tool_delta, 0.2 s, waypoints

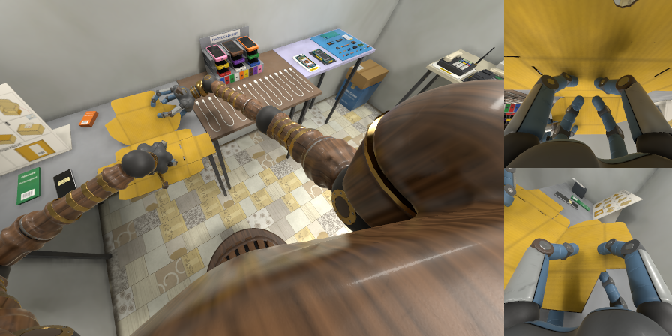R -451 590 648, -88 23 -42, -39 16 91, 56, tips 0 -38 179, 38 0 179, 0 38 179, -38 -1 179. L -410 638 412, -29 76 58, -40 46 -80, 35, tips 0 30 181, 37 -3 183, 0 -25 179, -25 0 179. Base. Head -26 61. Camera 1497, 0 88 48, 100 0 0

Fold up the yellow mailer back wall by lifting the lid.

R497496498498501512499i500500500m500500500r500500500 L506507506501501502495t500495498i495505499m500500500r500500500 B500500500
